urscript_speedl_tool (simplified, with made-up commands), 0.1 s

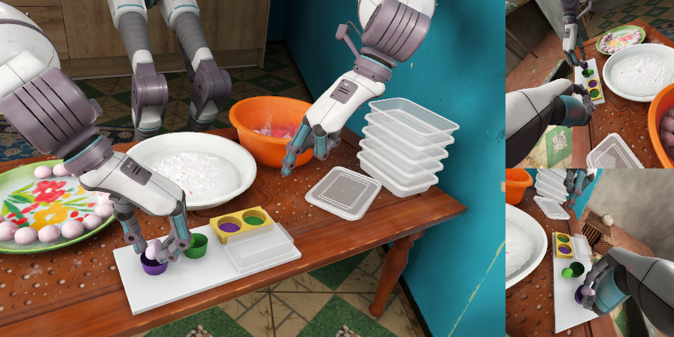R -116 443 455, 0 100 0, 99 0 -13, 18, tips 21 38 152, 33 76 154, 9 76 154. L 167 366 647, 9 97 21, 72 -21 67, 0, tips 44 -96 117, 41 -136 149, 7 -50 81. Camera 504, 5 53 85, 100 -9 0

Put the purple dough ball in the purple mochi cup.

right: speedl(in_tool([0.001, 0.000, 0.000, 0.00, 0.00, 0.00]), a=5)
right: rq_move(219)
right: set_thumb([0.000, 0.000, 0.000])
right: set_index([0.000, 0.000, 0.000])
right: set_middle([0.000, 0.000, 0.000])
left: speedl(in_tool([0.000, 0.001, 0.000, 0.00, 0.00, 0.00]), a=5)
left: rq_move(255)
left: set_thumb([0.000, 0.000, 0.000])
left: set_index([0.000, 0.000, 0.000])
left: set_middle([0.000, 0.000, 0.000])
